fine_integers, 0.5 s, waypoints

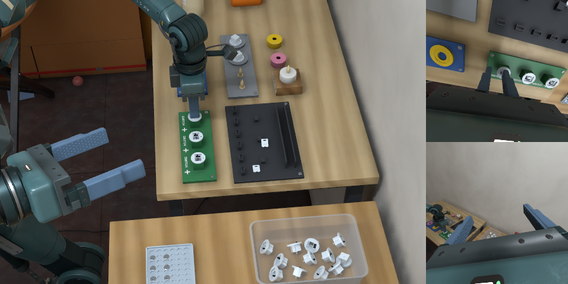R 400 -186 1281, 81 58 -7, 56 -74 37, 110. L 422 325 845, 1 0 -100, 17 -99 0, 24. Base. Camera 592 -748 1946, -8 66 -75, 100 9 -3
39974,-18566,128092,-19099,-10552,-20238,11000,42250,32510,84532,31303,2651,100,2392,0,0,0

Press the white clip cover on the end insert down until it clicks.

40125,-18499,128042,-19121,-10583,-20231,11000,43123,32228,85270,31213,4045,29,1971,-15,13,1
